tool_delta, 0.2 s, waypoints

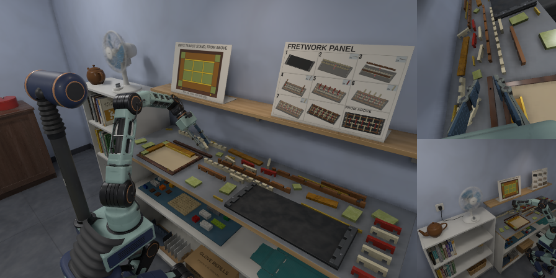R -53 623 1240, 58 76 -28, -58 15 -80, 40. Base. Camera 694, -2 43 90, 100 4 0

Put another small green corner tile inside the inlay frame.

R522480528503517497500 B500500500
